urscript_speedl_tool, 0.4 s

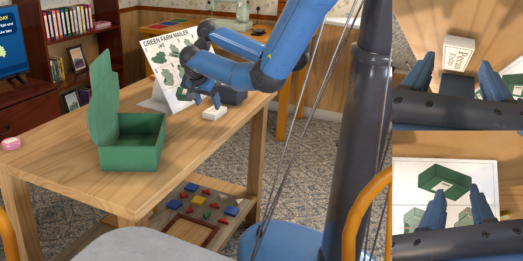R -39 478 1468, -35 92 16, -36 3 -93, 38. L 41 517 1350, 27 87 42, -84 0 54, 70. Base. Camera 1343, 0 42 91, 100 1 0

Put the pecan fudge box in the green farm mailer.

speedl(in_tool([0.000, 0.000, 0.000, 0.00, 0.00, 0.00]), a=5) # right
rq_move(151) # right
speedl(in_tool([-0.029, -0.003, 0.089, -0.01, -0.02, 0.01]), a=5) # left
rq_move(64) # left
set_base([0.000, 0.000, 0.000])
